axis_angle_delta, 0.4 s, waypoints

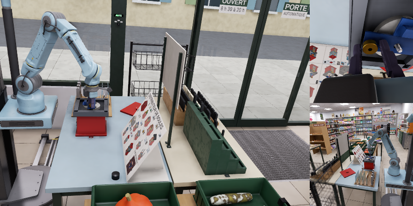R 419 -251 985, 0 0 -100, -33 94 0, 30. Base. Camera 433 -1578 1625, 22 88 -42, 98 -20 9

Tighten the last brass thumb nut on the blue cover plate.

position: 0.9 1.0 0.0; rotation: 0.00 0.00 1.00 52.8
base: 0.0 0.0 0.0
